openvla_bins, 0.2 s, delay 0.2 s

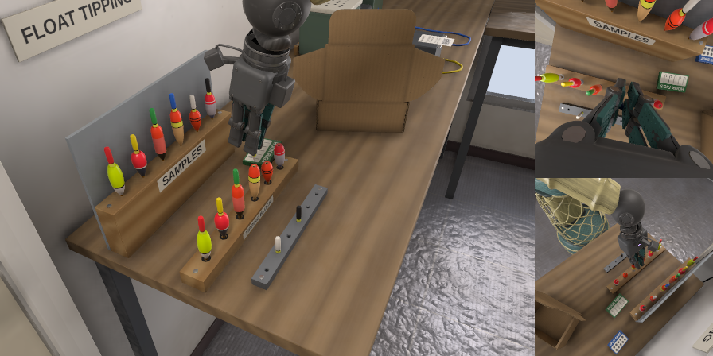R -34 -66 700, -20 68 70, 48 -56 68, 7. Camera 1333, -3 -78 -62

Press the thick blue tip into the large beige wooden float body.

128 129 129 128 128 128 0
